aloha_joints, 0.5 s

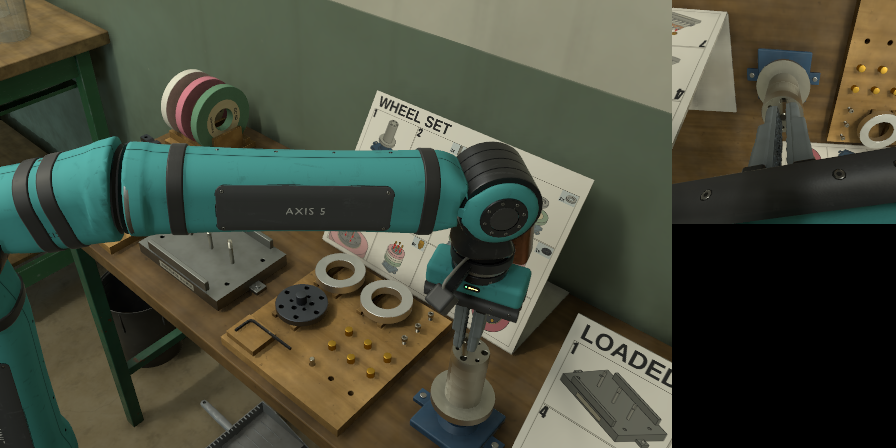R joints 60 -1 94 0 86 -60, 359 -512 1019, 0 0 -100, 0 100 0, 7. Base. Camera -211 -608 1644, 70 34 -62, 44 -90 0
[1.043, -0.010, 1.646, -0.002, 1.500, -1.043, 0.06, 0.000, 0.000, 0.000]

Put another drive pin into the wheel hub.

[1.047, -0.002, 1.659, 0.009, 1.498, -1.048, 0.00, 0.000, 0.000, 0.000]
